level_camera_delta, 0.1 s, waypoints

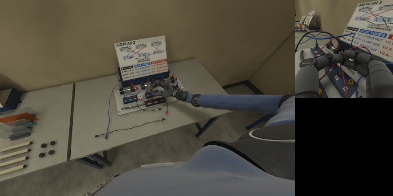R 33 731 650, -86 16 48, 47 -7 88, 2, tips 0 -15 159, 15 8 159, -15 11 161. Base. Head -16 53. Camera 829, 0 80 60, 100 0 0

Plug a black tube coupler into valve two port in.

R501514501500501500498t500511494i500492496m500489494 B500500500 E504500
